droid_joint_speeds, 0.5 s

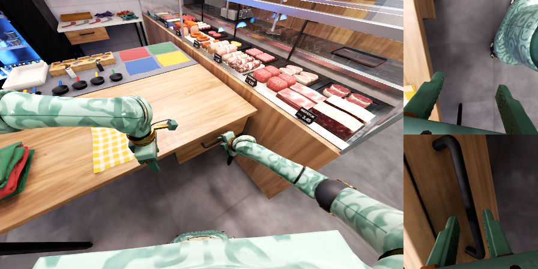R joints 35 30 -54 85 35 -45 -55, 567 -140 745, 63 31 -71, -63 -32 -70, 30. L joints 99 39 -103 123 113 -94 31, 381 137 933, -2 -1 -100, -99 -16 2, 66. Torso joints 322. Base. Head -4 52. Camera 148 -5 1351, 62 -4 -78, -7 -100 0

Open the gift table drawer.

[0.01, -0.03, 0.00, -0.07, -0.02, 0.03, -0.01, 0.73, 0.00, 0.00, 0.00, 0.00, 0.00, 0.00, 0.00, 0.40, 0.000, 0.000, 0.000, 0.000, 0.00, 0.00]
